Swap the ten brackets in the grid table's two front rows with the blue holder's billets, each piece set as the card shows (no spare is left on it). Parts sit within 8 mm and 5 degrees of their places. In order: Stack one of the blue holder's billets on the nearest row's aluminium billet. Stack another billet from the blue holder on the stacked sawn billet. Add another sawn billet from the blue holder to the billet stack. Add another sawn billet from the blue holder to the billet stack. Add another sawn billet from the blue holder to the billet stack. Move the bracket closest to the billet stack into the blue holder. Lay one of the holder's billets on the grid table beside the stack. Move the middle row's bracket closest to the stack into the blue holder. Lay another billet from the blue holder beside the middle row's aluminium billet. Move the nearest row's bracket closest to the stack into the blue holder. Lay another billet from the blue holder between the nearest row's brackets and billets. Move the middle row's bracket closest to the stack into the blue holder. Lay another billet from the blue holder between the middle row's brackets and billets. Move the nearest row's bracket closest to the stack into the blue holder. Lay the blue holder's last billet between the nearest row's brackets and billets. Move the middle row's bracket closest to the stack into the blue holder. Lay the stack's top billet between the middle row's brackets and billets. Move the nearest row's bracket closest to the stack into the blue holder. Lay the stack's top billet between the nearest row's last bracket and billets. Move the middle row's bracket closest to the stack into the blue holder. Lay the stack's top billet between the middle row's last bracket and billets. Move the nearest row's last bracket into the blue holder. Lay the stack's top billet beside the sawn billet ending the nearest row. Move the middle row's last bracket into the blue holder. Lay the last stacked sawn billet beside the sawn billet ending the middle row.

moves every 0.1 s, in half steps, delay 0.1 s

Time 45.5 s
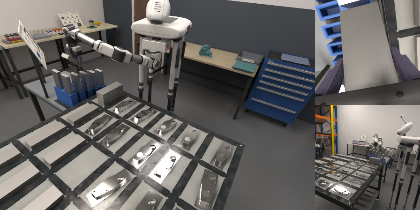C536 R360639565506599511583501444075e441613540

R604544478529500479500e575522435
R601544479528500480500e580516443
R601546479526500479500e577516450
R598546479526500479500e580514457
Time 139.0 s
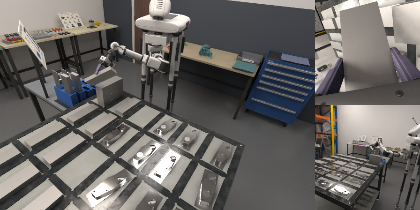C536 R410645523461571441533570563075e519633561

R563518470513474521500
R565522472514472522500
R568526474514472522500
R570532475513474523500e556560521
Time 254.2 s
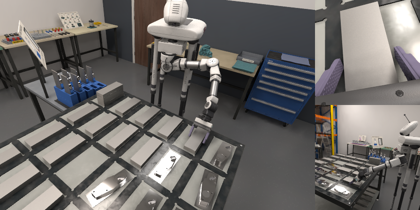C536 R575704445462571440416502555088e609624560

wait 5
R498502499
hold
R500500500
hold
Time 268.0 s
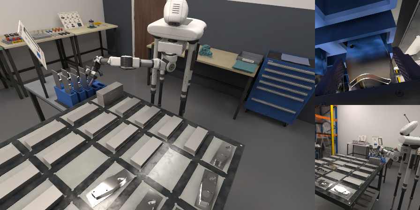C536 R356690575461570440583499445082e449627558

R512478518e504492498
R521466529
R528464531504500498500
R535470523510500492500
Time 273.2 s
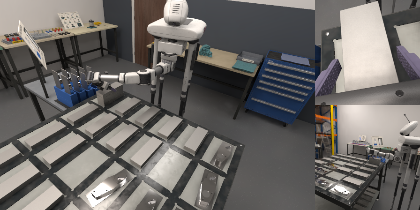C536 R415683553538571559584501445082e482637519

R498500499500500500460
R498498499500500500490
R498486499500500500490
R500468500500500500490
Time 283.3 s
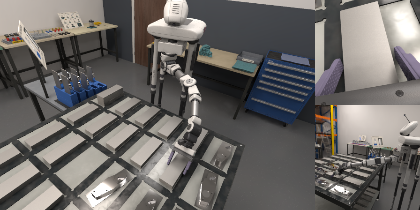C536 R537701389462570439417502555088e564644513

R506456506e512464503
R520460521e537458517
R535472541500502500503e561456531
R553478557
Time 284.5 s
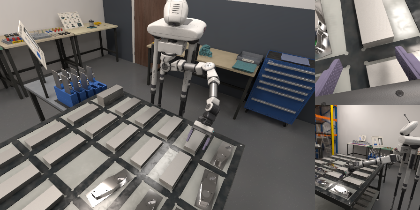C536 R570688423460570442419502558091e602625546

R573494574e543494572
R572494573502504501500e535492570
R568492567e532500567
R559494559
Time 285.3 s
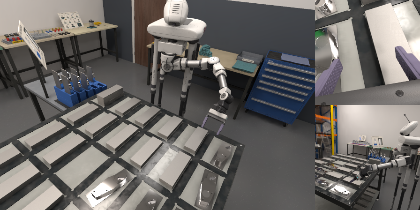C536 R594686449458571443421502561091e613625570

hold
hold
hold
B505505500
B514514500
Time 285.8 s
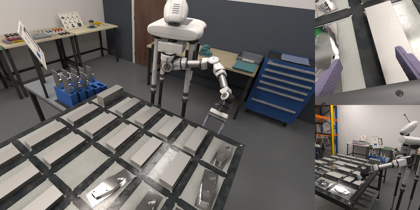C536 R595686450458571443421502561091e614625570

B524523500
B531530500
B535534500
B535534500
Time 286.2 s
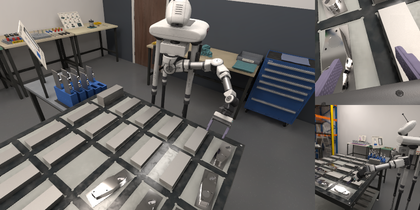C536 R602687436458571443421502561091e621625554

B532530500
B525523500
B515515500
B506506501
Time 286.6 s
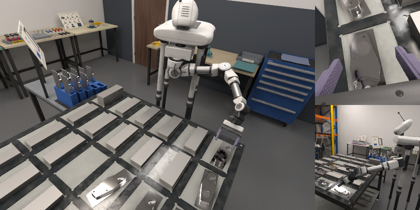C536 R609687420458571443421501561091e628625540

R499494504500500500500
hold
hold
hold
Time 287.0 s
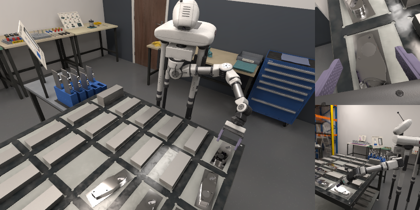C536 R609686420458571443420501561091e628625540

R500502500
hold
hold
R500504500
R501516498500498500500
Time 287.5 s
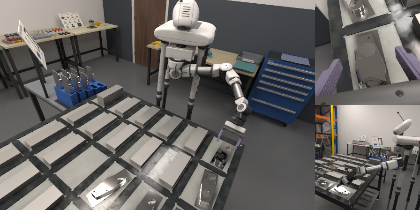C536 R609687419458571443420501561091e628625540

R502534497
R502556497500498500500
R501570498
R499562497
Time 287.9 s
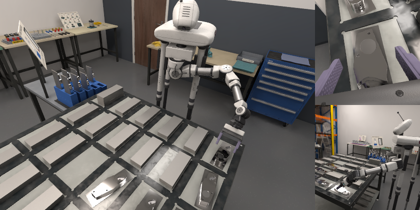C536 R610696419459571443420501560091e628631538

R500546500
R500524500
hold
hold
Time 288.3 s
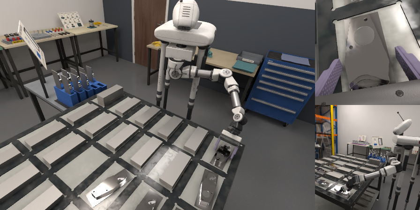C536 R610704419459571443420501560091e629635538

R500500500500500500460
R500500500500500500460
R500500500500500500460
hold
R500500500500500500460
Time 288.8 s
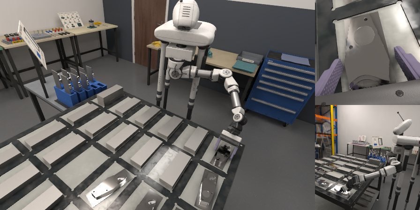C536 R610704419459571443420502559074e629635538

R499500502500500500460
R499496502500500500490
R500484500500500500490
R500468500500500500490
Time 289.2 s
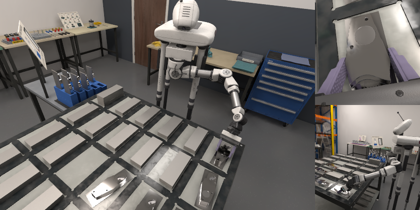C536 R610704419459571443420502560068e629635538

R500450500
R502442501
R502458501
hold
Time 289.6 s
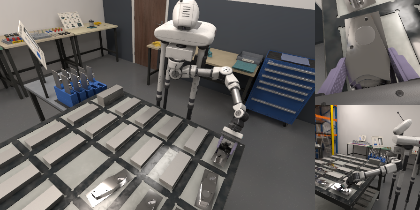C536 R610694419459571443420502559068e628629539

hold
hold
hold
hold
R493494507497502501500
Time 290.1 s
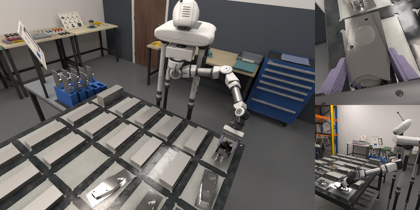C536 R610694419459571443420502560068e628629539

R481490514494506501500
R464486524491514503500
R448482535488520504500
R432478548485526504500e513514542
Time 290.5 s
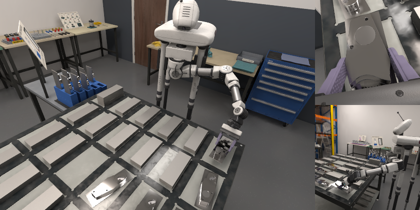C536 R604693422454568443424503565068e630631544

R419472556482532505500
R413472562482534505500
R411472563484536506500
R410474565485536504500
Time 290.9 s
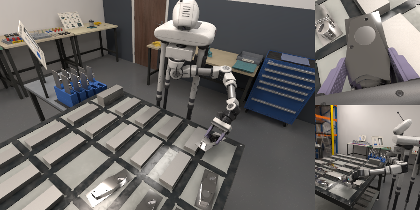C536 R586688434440560448441511580068e632636553

R409474567486536503500
R408474568488538504500e503516517
R408474568489538502500
R408476568490538500500
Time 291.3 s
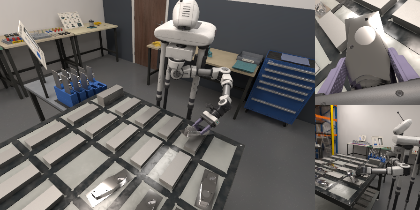C536 R566683448426554461465518592068e633640557

R407478570492538502500
R409476571493538500500
R409476571492536497500
R409476571493536496500e494482469
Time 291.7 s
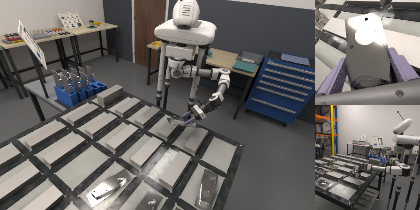C536 R546679463418553480492524597068e633641555

R410478572494536494500e493478464
R411478571494534494500e489476456
R414476570494534494500e488470453
R414478570496532492500
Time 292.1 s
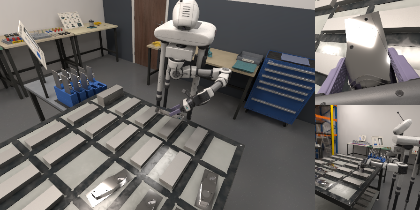C536 R526675477418557499518527594068e631634545

R414480570495530489500
R414480570493530488500
R417480569495530487500
R418480568495528487500e446432423
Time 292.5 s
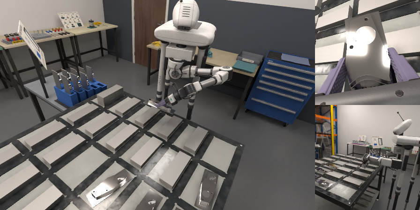C536 R506671492425565515542528586068e624624530

R416480567493526486500e434424422
R416482567491524484500e426442416
R416482567488524485500e417472408
R418480565488522485500e411492404
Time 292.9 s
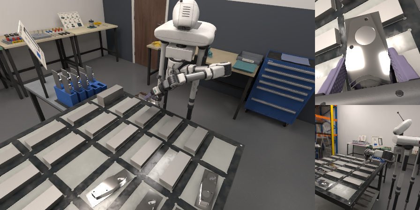C536 R487667507438575525562526574068e608611512

R418480565488522485500e393498401
R419482563487522484500e378498406
R417482562485520483500e361498413
R416482564484520484500e347500426
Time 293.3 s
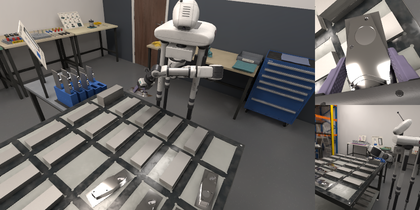C536 R469664521453584526576523560068e581610491

R416484564481520485500e334502441
R419484563480518484500e328508459
R417484562478518485500e323514477
R416486564477518487500e324504500
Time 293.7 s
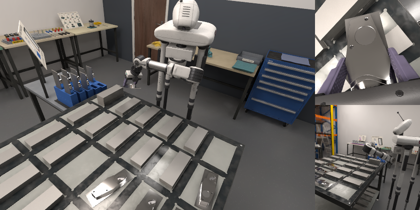C536 R450661534469593519587520545068e544611481

R416488564476520486500e327498521
R416490564473520487500e333500540
R414492563472520488500e344502556
R416492559471520490500e355506569
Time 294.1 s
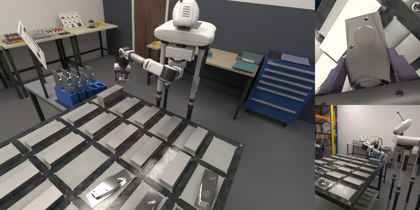C536 R432659548481598504594517529068e507612489

R418494558470520492500e370498581
R420500557468522493500
R421504556467522495500
R424506552469524496500
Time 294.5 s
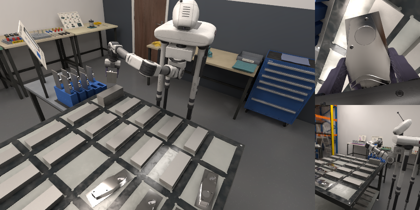C536 R413659560488598484598514510068e482610509

R426508549471524497500
R428512546469524499500
R431514545468524500500
R432514543470526501500
